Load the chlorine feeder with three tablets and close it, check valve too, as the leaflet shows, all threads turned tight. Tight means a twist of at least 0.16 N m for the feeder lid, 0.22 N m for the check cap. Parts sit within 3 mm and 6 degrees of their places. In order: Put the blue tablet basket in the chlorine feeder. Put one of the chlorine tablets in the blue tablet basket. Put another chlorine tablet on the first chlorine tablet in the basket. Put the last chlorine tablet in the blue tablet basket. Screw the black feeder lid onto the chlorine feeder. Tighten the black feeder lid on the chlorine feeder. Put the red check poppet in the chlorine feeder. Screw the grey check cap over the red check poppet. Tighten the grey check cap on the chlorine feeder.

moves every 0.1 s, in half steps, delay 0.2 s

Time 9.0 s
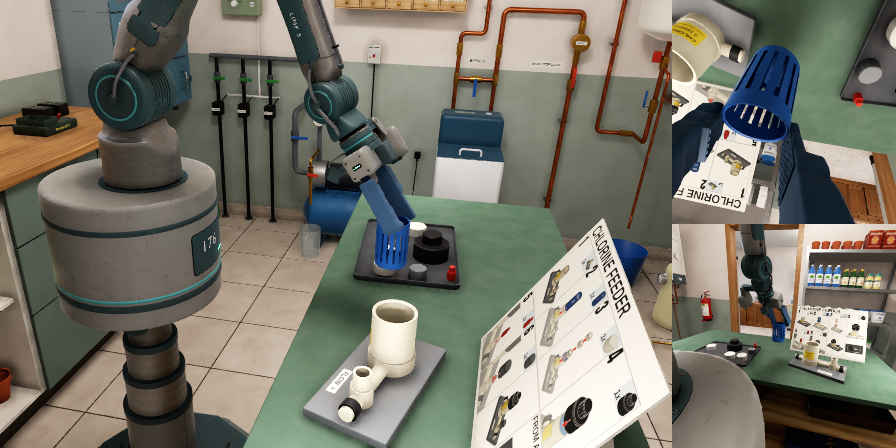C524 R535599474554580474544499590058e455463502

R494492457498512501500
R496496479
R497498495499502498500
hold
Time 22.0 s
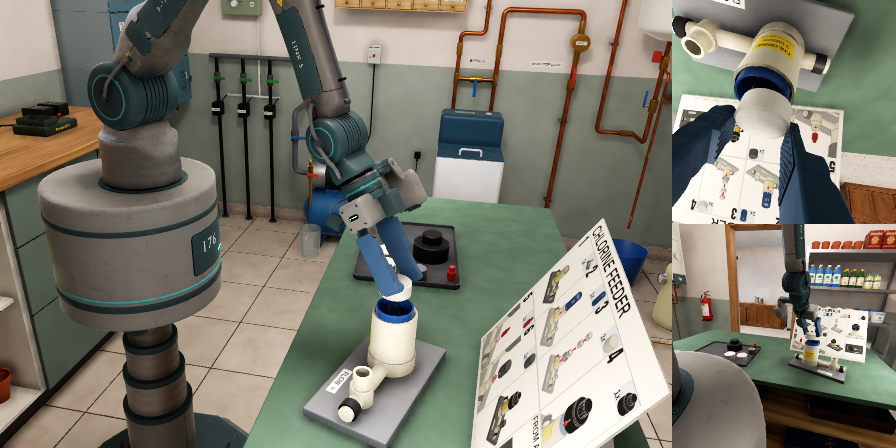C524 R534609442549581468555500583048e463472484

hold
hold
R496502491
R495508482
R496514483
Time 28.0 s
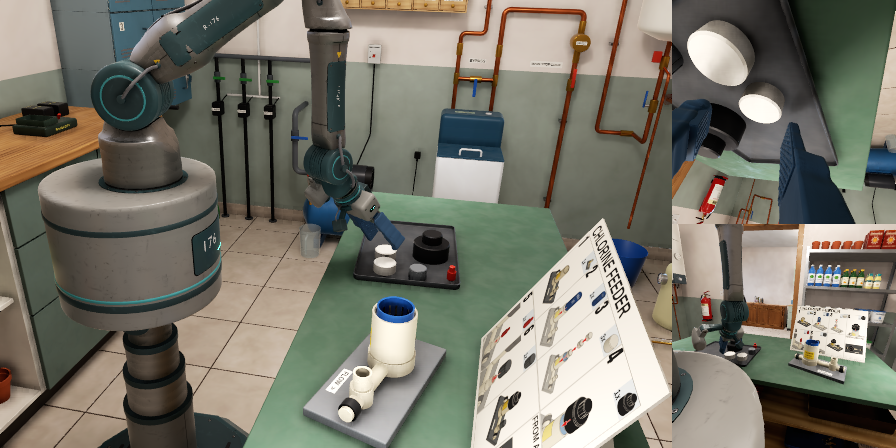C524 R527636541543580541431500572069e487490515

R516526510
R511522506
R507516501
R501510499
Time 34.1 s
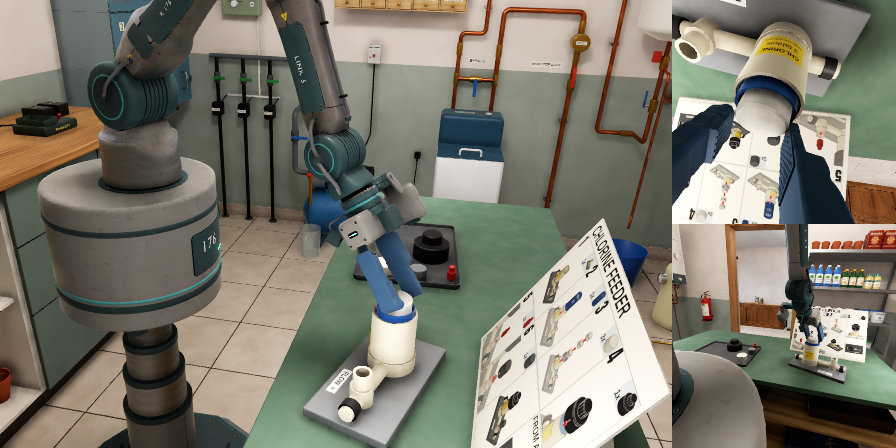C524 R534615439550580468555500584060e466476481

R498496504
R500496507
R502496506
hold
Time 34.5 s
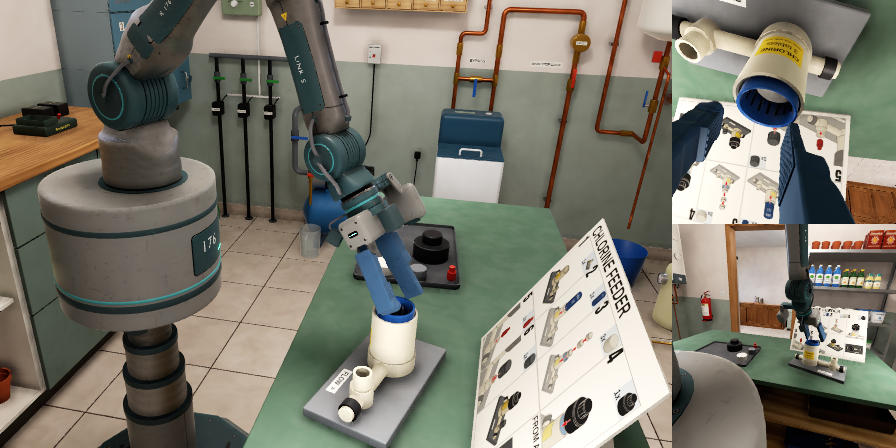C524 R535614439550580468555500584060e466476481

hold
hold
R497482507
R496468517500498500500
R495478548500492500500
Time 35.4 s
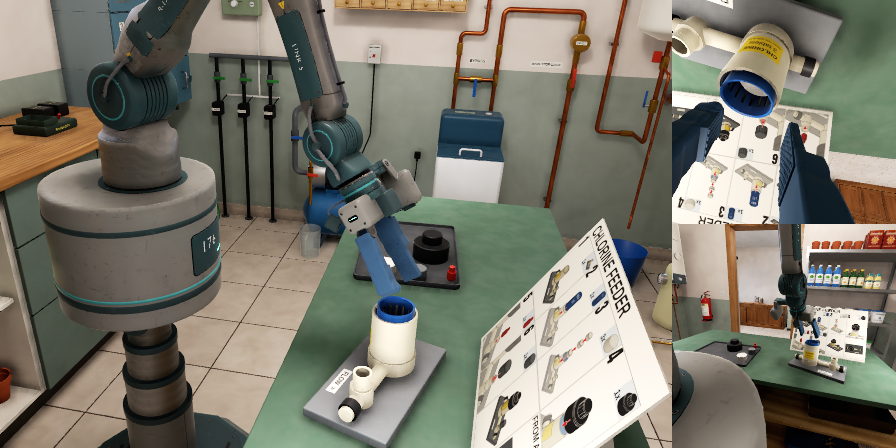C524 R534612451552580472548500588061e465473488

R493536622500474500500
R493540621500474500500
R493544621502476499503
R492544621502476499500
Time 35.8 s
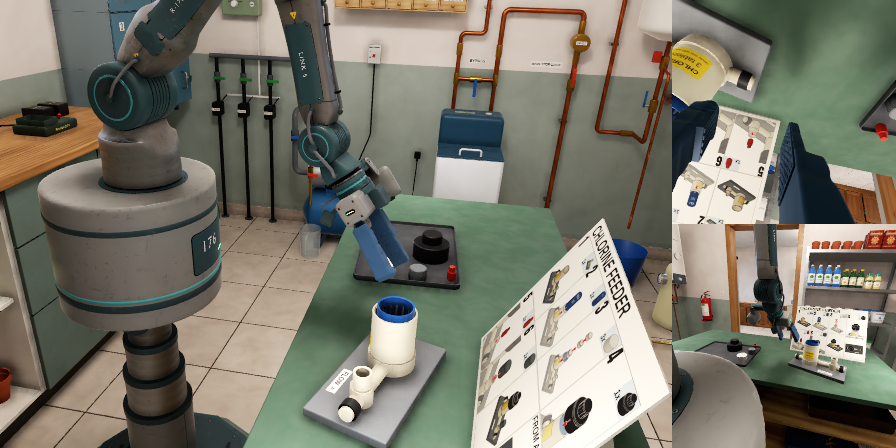C524 R533619477556581481532501595064e472476498

R493540621502474500500
R493536622502474500500
R493532621502476500500
R492528608502478500500
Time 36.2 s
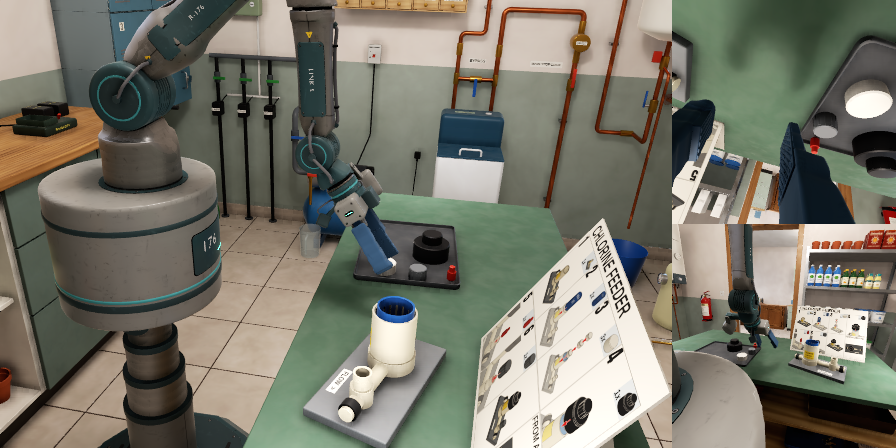C524 R532629503559581491514501599067e481483512

R494522591502480500503
R496514564502486500500
R496508540500492500500
R496504518
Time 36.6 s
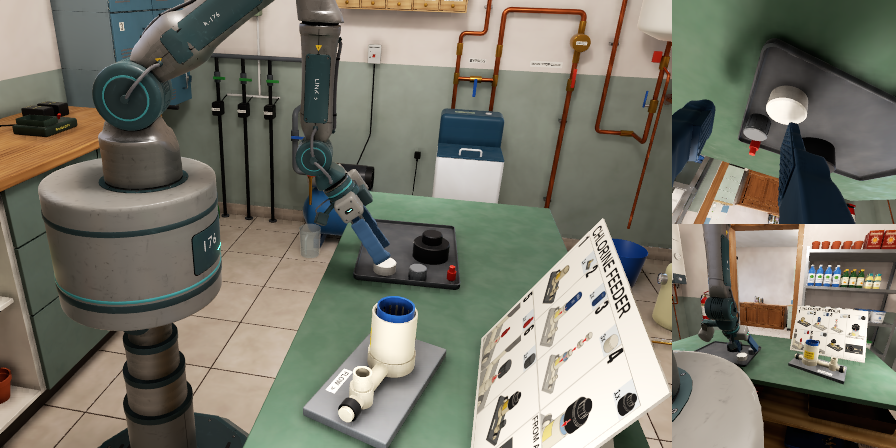C524 R530635525559581500499500600067e484487525

R498500504502498500500
hold
hold
R498496500
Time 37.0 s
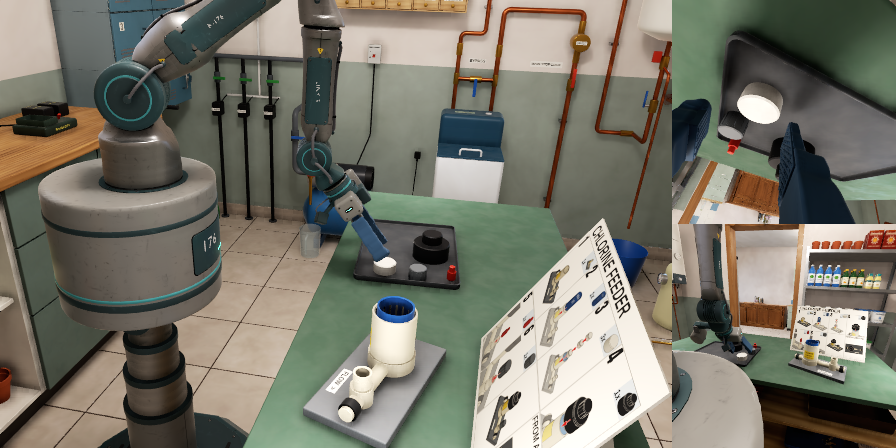C524 R530636529559581502497500600070e485488527

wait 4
R498498498
R498498496
hold
hold
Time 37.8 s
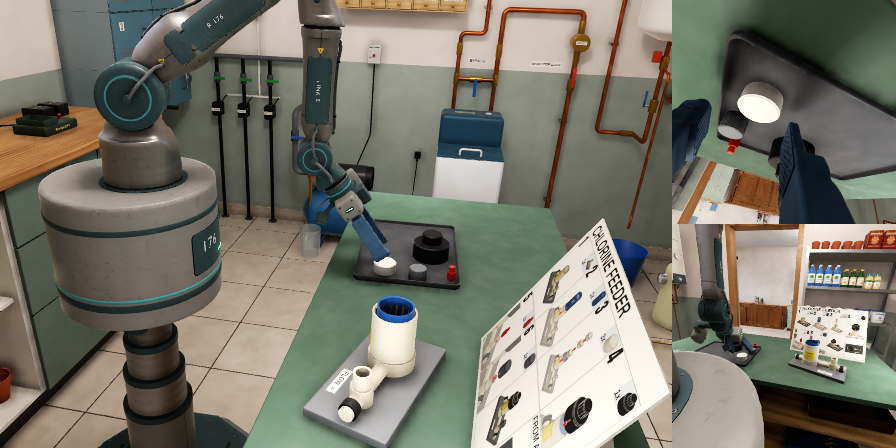C524 R530636529559581502497500600070e485488526

hold
R508504496
R520512495
R522522495
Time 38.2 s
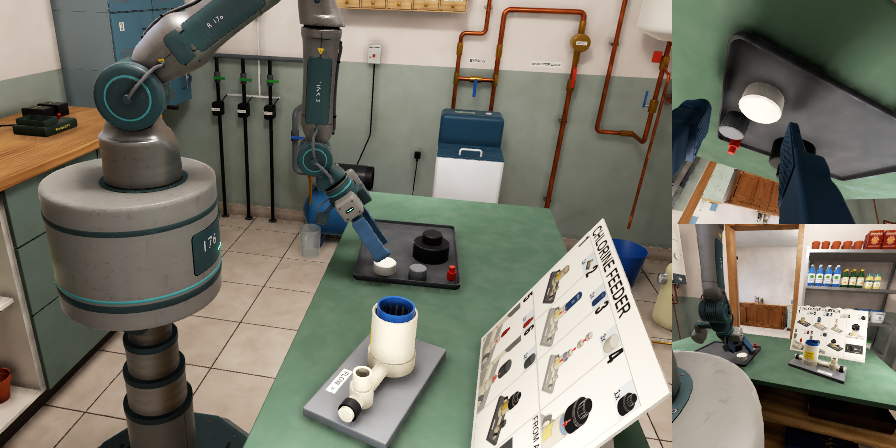C524 R531636528559581502497500600070e485489526

R516526495
R510524494
R506520496
hold
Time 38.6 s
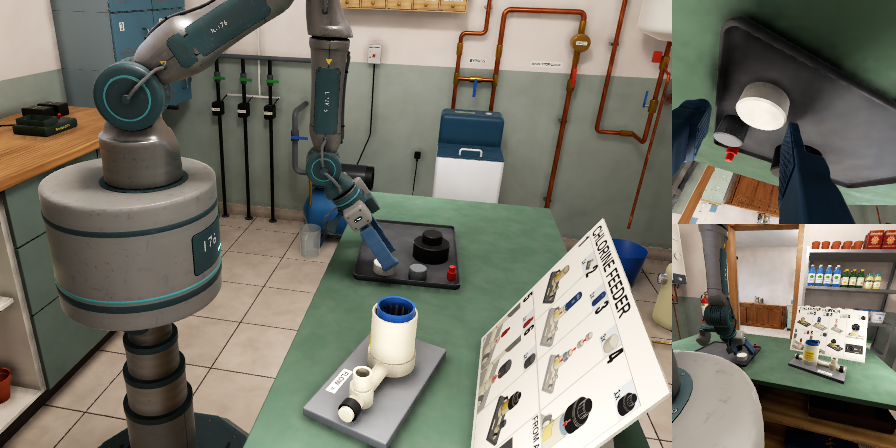C524 R535642527559581502497500600070e489494525

hold
hold
R498498498500500500469
hold
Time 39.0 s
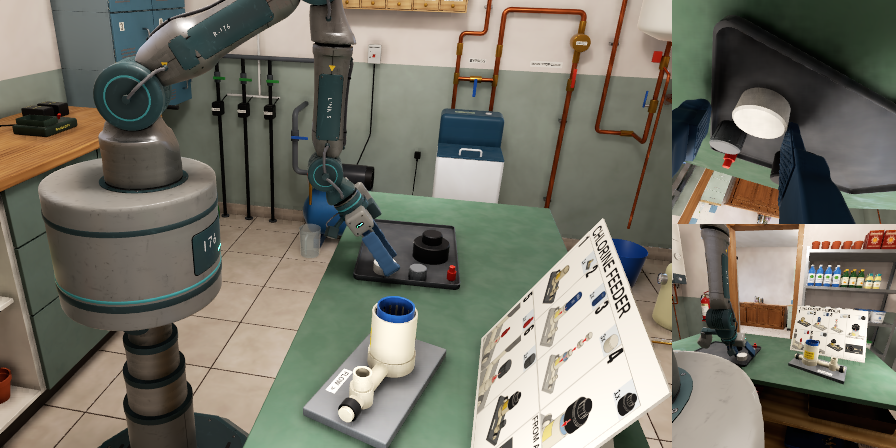C524 R535643527559581502497500600070e490496525

hold
hold
hold
hold
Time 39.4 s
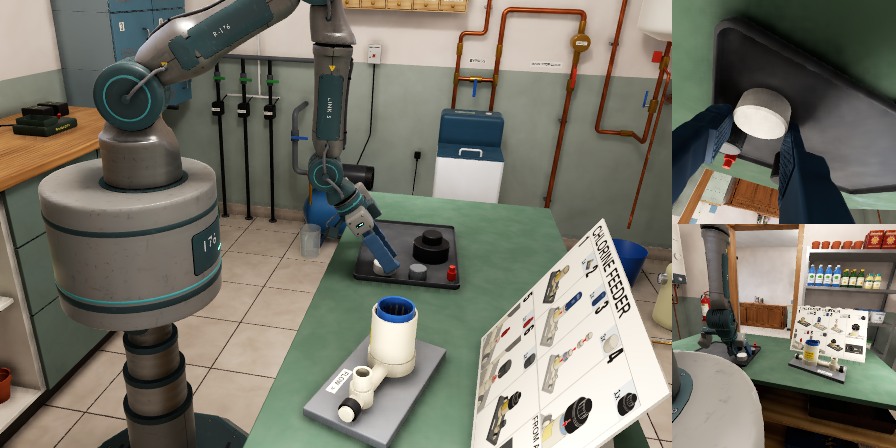C524 R536643527559581502497500600048e490496525

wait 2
R498480500
R496462496
R497446474500504500500
R498440446500510498500
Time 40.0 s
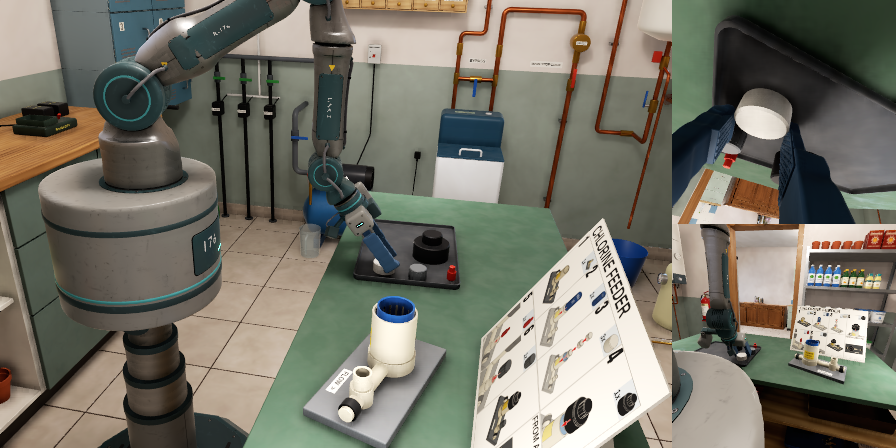C524 R536641527559581502497500600048e488492524

R501446412500518500500
R501456386500524500500
R500458374500526500500
R500454376498526500500
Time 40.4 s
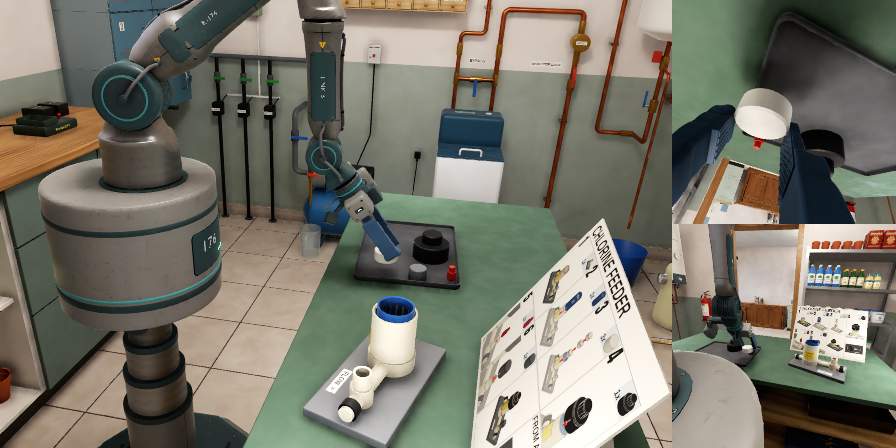C524 R536630513559581497506500600048e481482513

R498450379498526500500
R499446380498528500500
R500446381498528500500
R500448382498526501500
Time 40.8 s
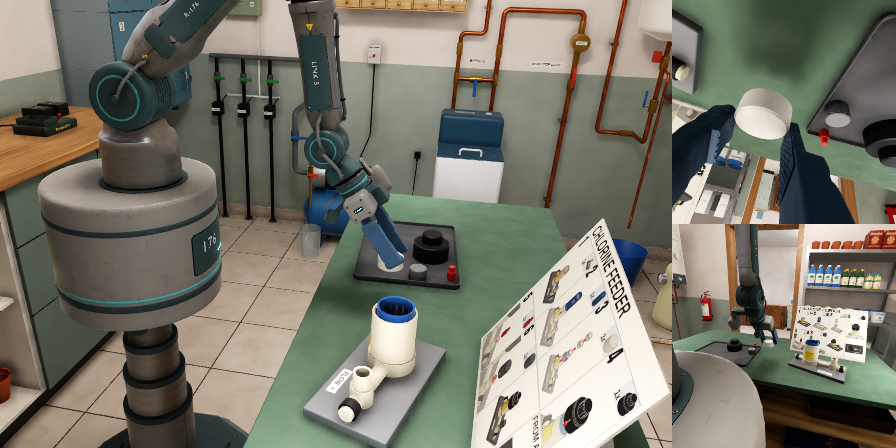C524 R536620486557581486525499597048e472475500

R500454380499526498500
R500458380499526498500
R501464390498524501500
R499470406498520501500
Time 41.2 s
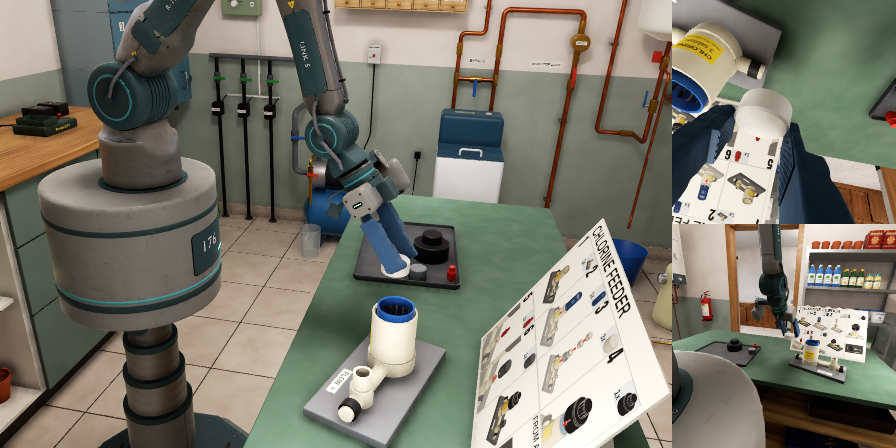C524 R536610460554581475543499590048e463471490

R498478435497514499500
R497486460497508499500
R499492484
R500496496500502500500
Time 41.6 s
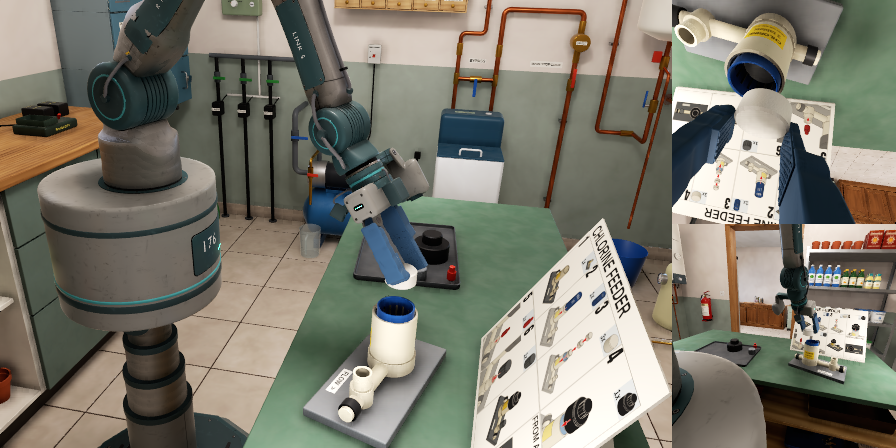C524 R536605442550581468554500584048e460470486

hold
hold
hold
hold
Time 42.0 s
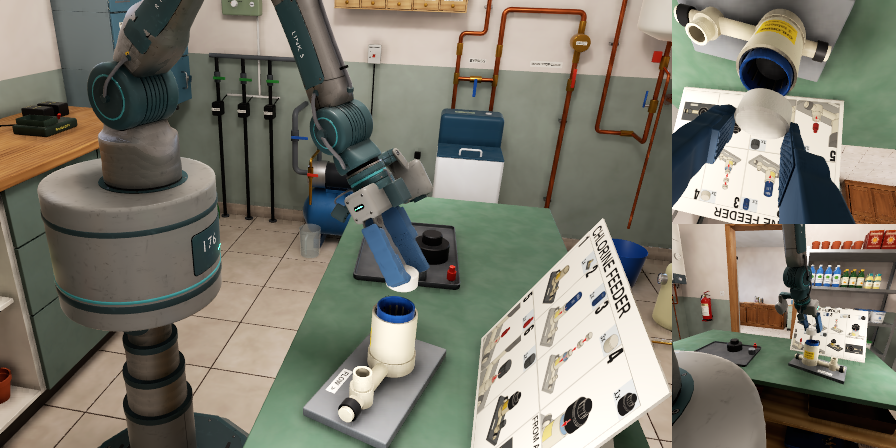C524 R536605441549581468555500583048e460471485

R498496504
R499496506
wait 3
R491512494
R487528487
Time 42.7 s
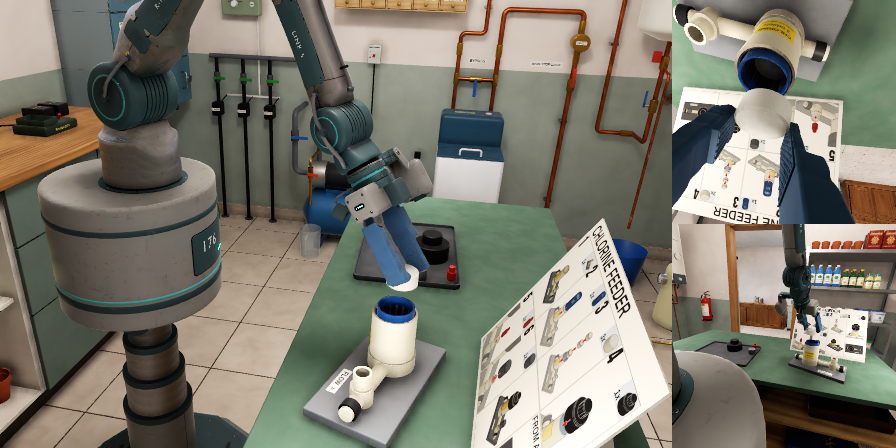C524 R536605441549581468555500583048e460470486

R488536486
R493532493
R494524499
R496516501
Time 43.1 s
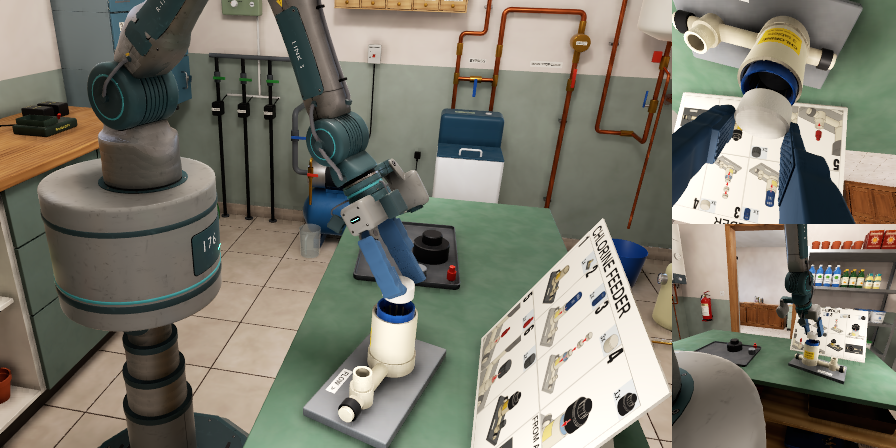C524 R535611439549581468555500584048e464475482

R497508502
hold
hold
R498496501500500500512
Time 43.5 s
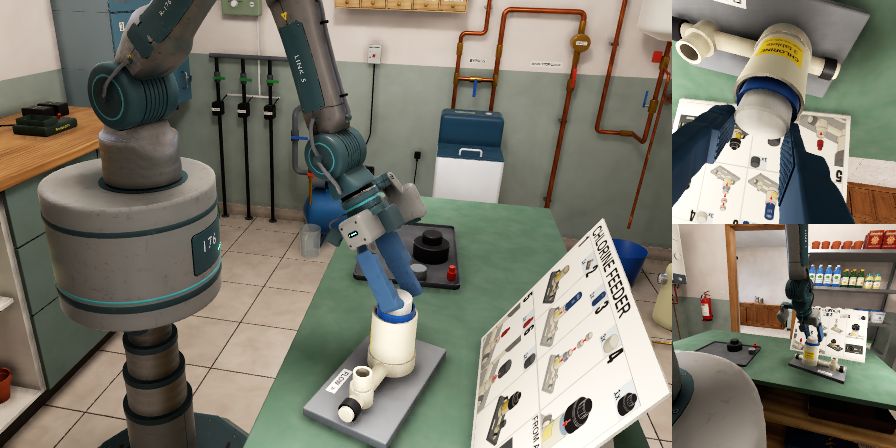C524 R534615439549581468555500583048e466476481

hold
hold
hold
hold
hold
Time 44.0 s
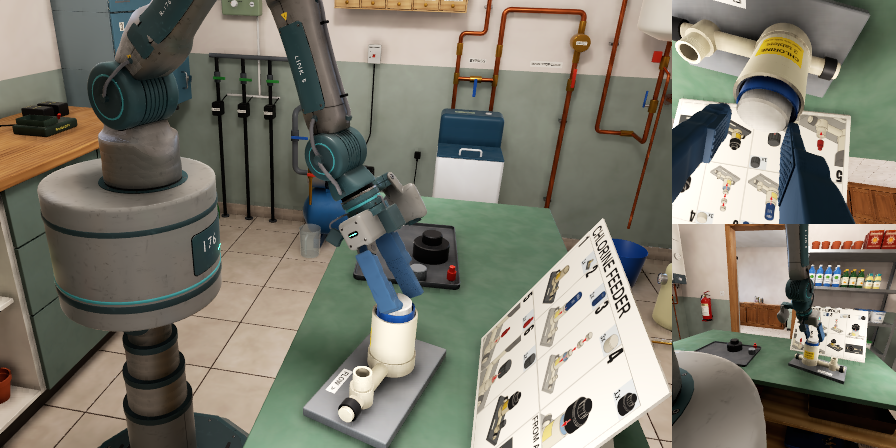C524 R534615438549581468555500583060e465476481

hold
R499498506
R500496507
hold
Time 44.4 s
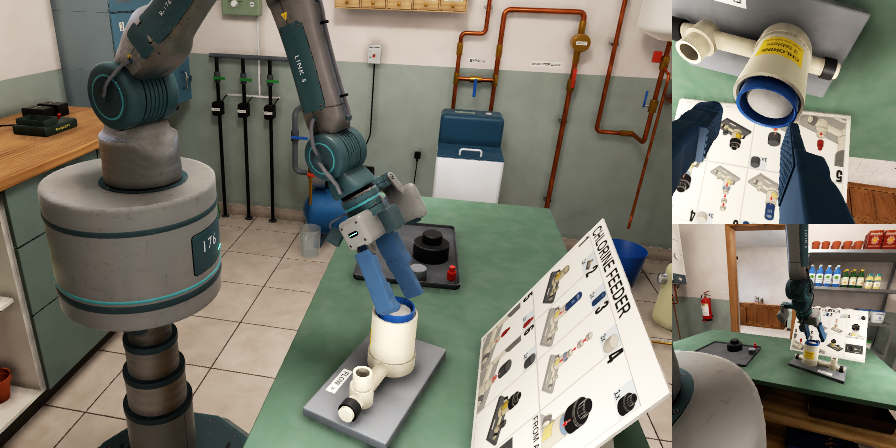C524 R534615439549581468555500583060e466476481

R499496503
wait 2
R501496504502498499512
R503494508502496496500
R500494507506494494500
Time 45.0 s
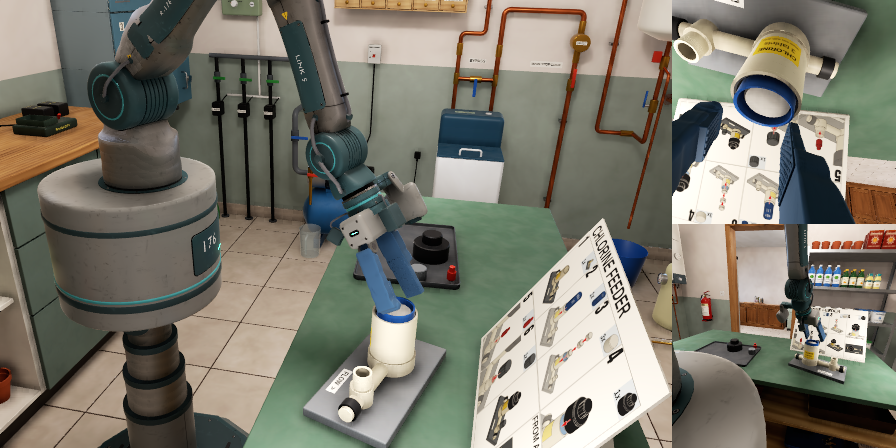C524 R535614439549581468555499584060e465476481

R498498508510492493500
R497502507510490493500
R498506504508492495496
R496508501505496497500
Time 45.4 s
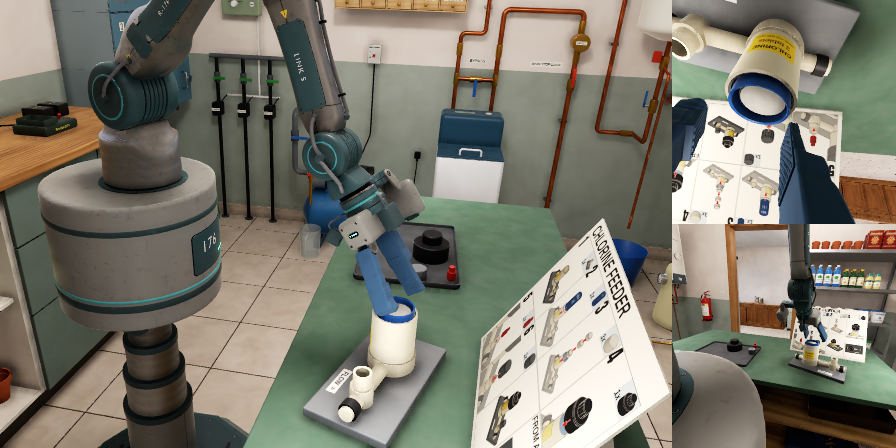C524 R535614441554580475551493586072e464476478

R496510501502498499493
R496506498
R496502498
hold
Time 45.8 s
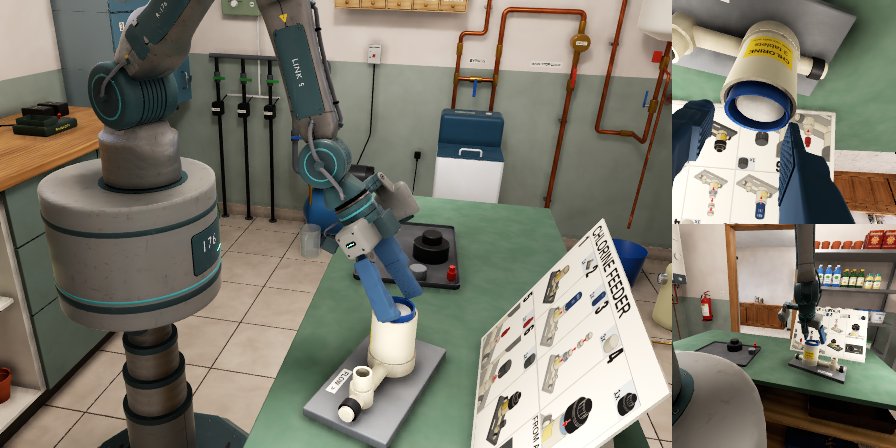C524 R535617440556580479548489587065e465478476

hold
R498498501500500500485
hold
hold
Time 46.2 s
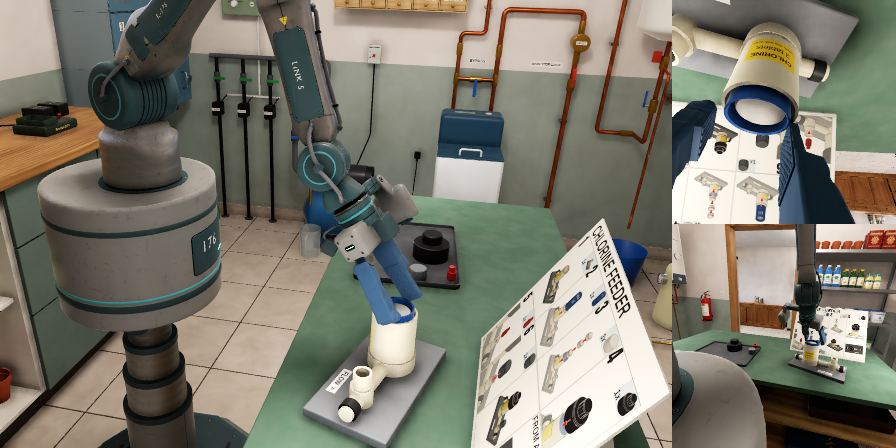C524 R534617440556580479548489587061e464478476

hold
R498496501500500500491
R497496502
hold
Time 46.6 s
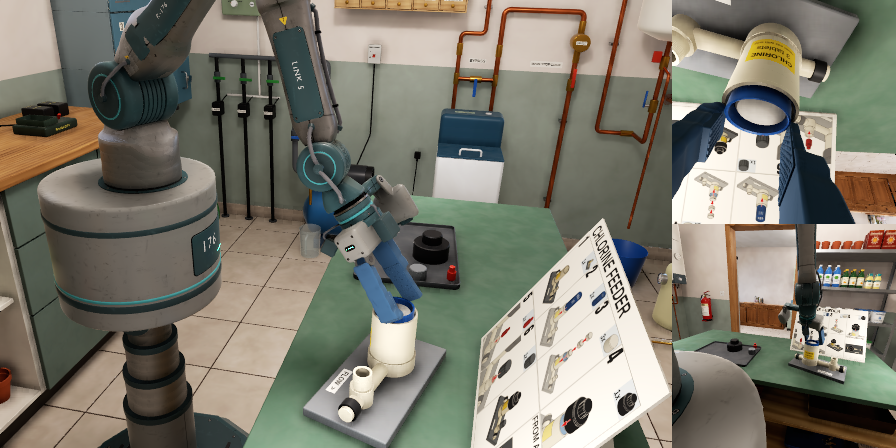C524 R534617440556580479548489587057e464478476

hold
R498498504500500500515
hold
hold
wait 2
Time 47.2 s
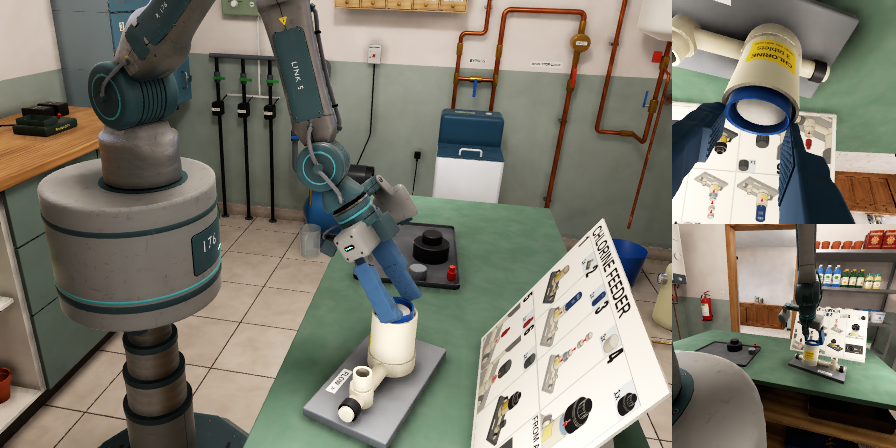C524 R534617440556580479548489587065e464478476

hold
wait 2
R501490504497504499500
R502480511495504503500
R503468527493498507500
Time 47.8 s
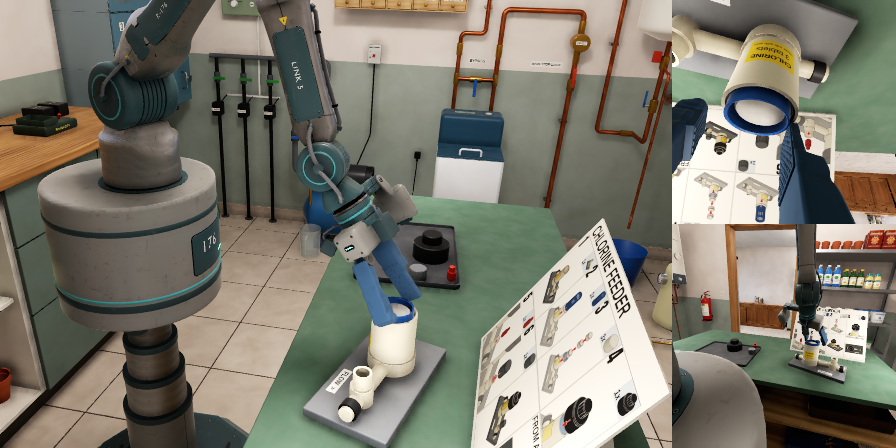C524 R534617440556580479548489587072e464478476

R507466548493488512500
R515482580489472521500
R520506610484458529497
R524520629485446531500
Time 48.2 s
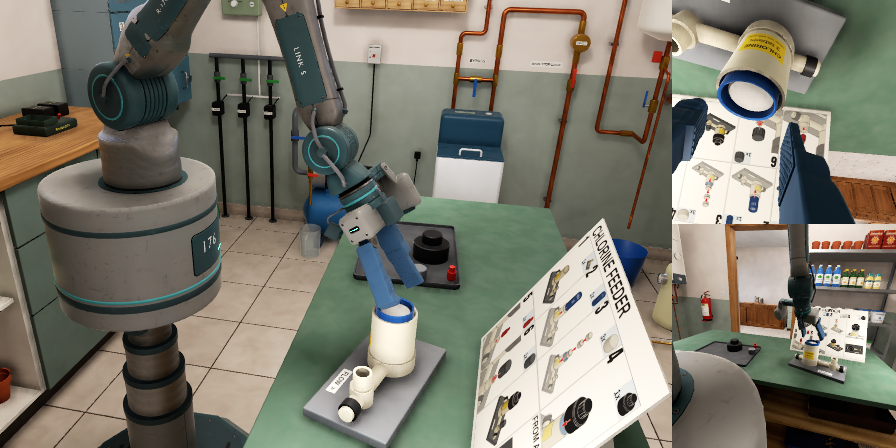C524 R536611447552583478544497590072e463473485

R524522635490440528500
R522520634492438526500
R522522637493438526500
R523524638492438525500
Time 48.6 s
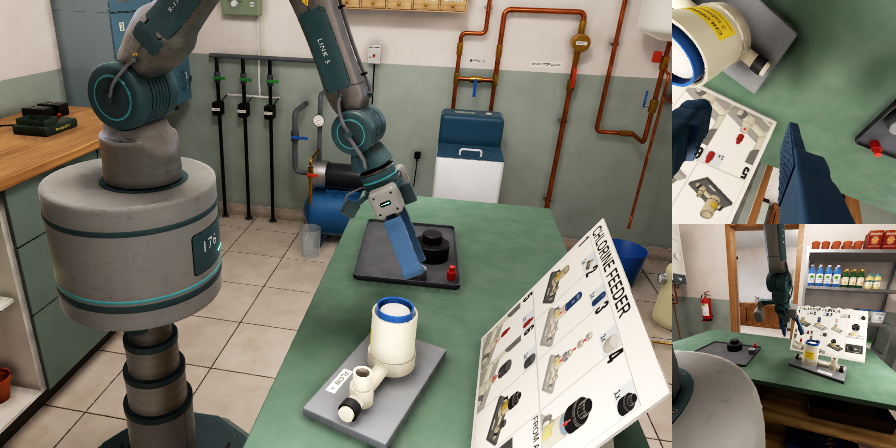C524 R541615473540591487504512599069e470474497

R523526637493436525500
R522526633492436525500
R521526631493436523497
R522526629495434523500
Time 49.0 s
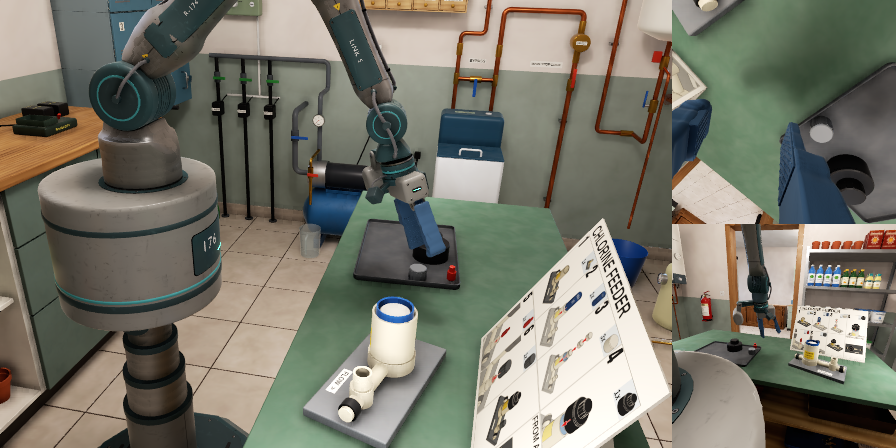C524 R546621502525597497456514589069e478479511

R521526624495436522500
R519524610497442520500
R515520595498450517500
R511514566499464513500
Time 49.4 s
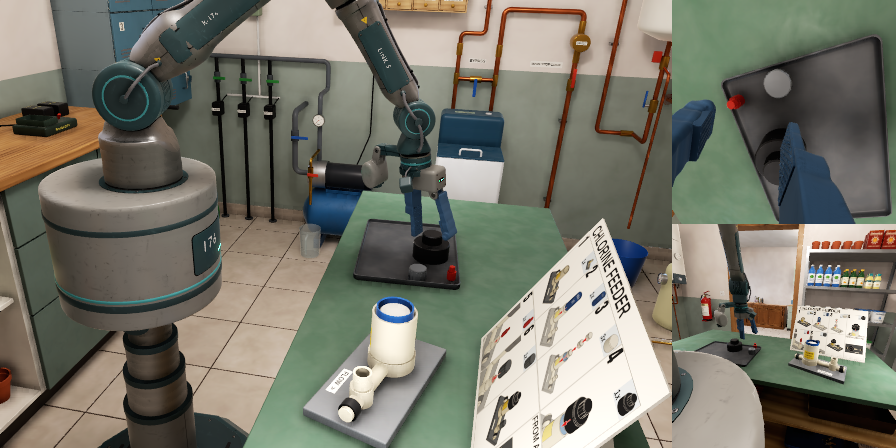C524 R551627530509600500419507558066e486489525

R506508539499478507500
R503502516501490502500
hold
hold
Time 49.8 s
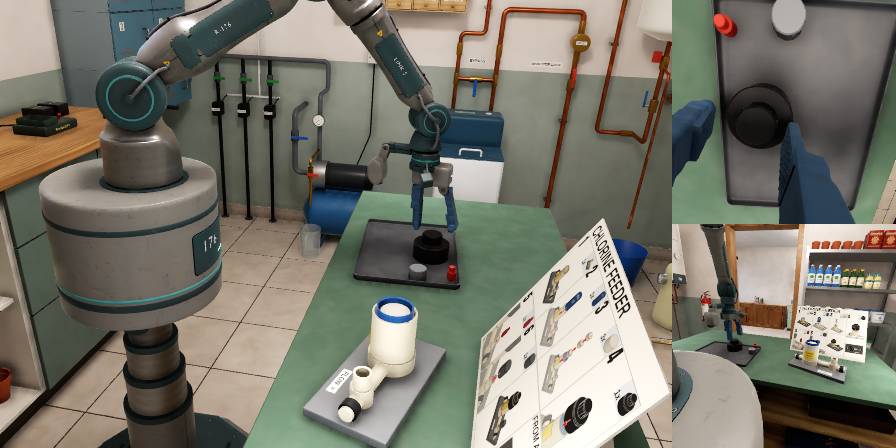C524 R553631543500600499407500536066e489495531

hold
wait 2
R499496496
R498496494
hold
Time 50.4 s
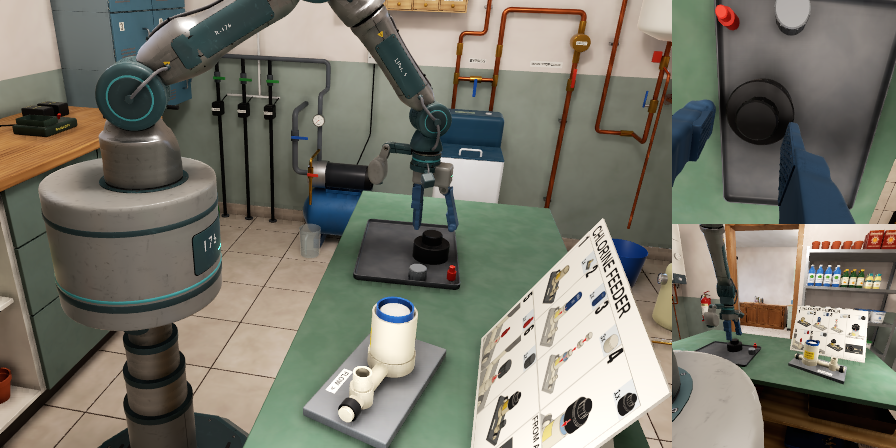C524 R553631543500600500407500536066e489495531

hold
hold
R502512495
R506526493
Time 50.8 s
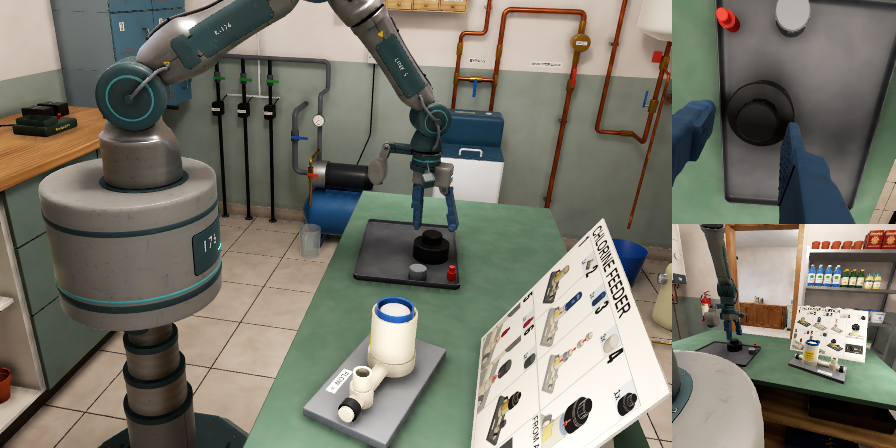C524 R553631542500600500407500536066e489495531

R506532493
R502526495
R499512496
hold
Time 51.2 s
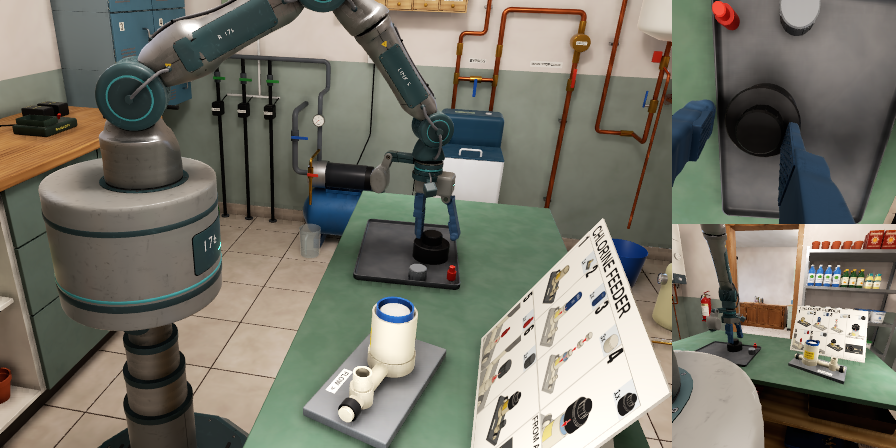C524 R555637541500600500407500536066e492500531

hold
R497498499500500500473
hold
hold
hold
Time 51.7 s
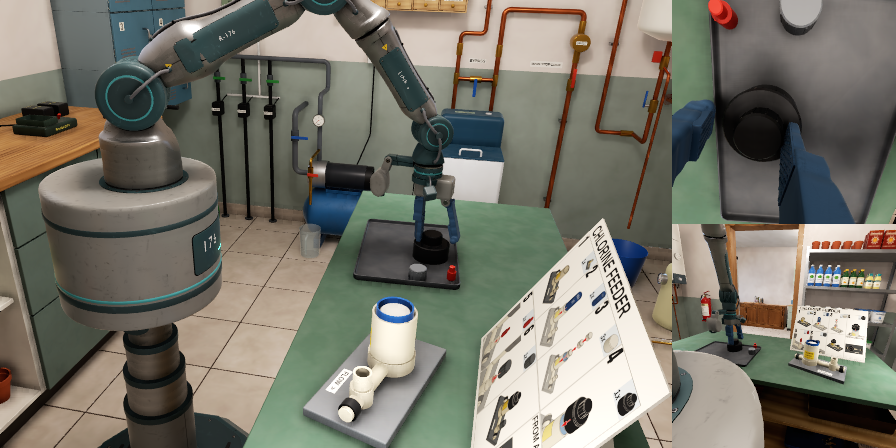C524 R554637541500600500407500536066e492500531

hold
hold
R499496498500500500493
R499496498500500500504
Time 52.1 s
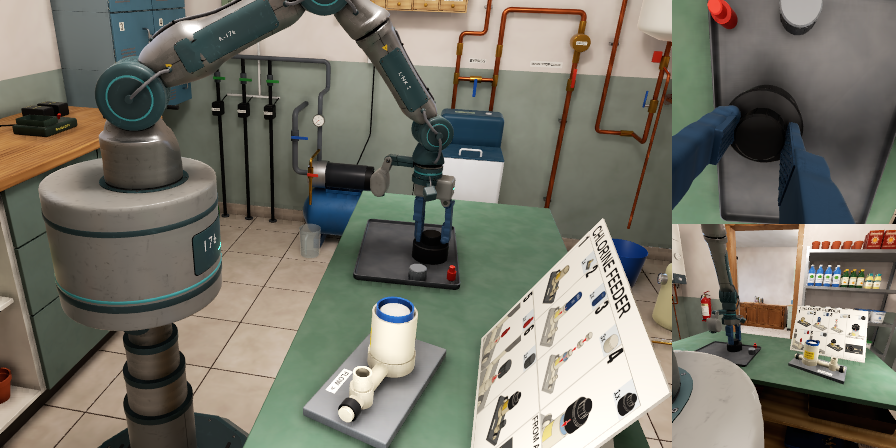C524 R554638541500600500407500536045e492500531

hold
hold
hold
hold
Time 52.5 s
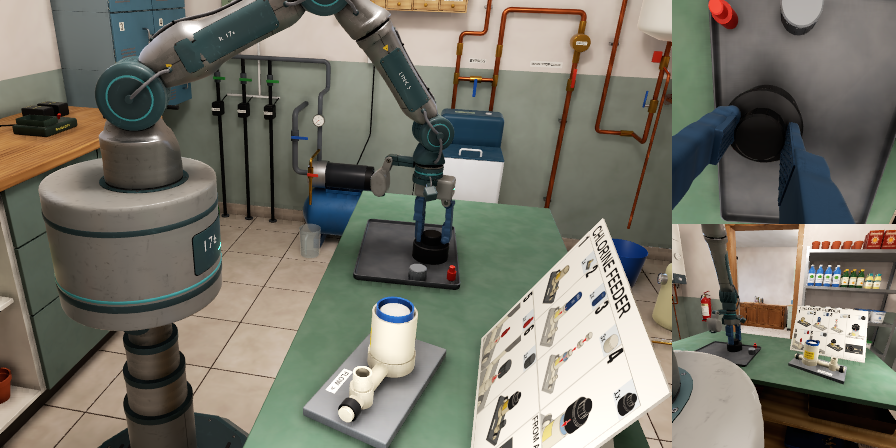C524 R555638541500600500407500536045e492500531

R497480499499500498490
R496462495
R491446478500492500500
R484442453501484502500
R476448420500474500500
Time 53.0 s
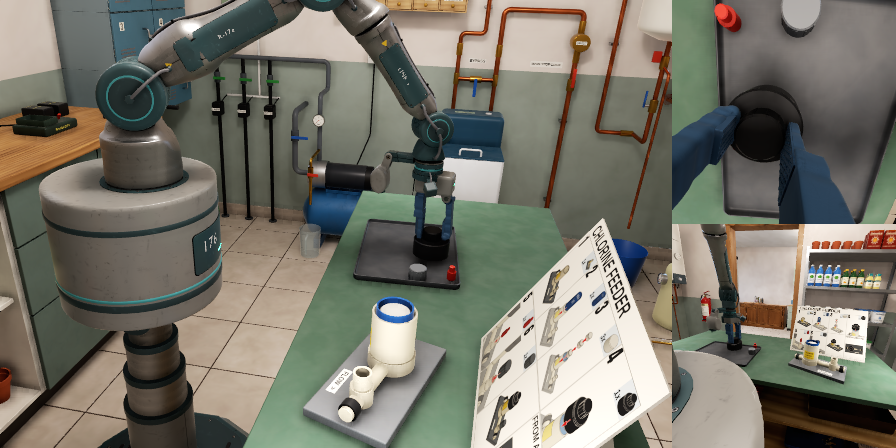C524 R554633541501600499407501536045e490495529

R469462395500466500500
R467466385500462500500
R465466384498462500500
R464464385498462500500
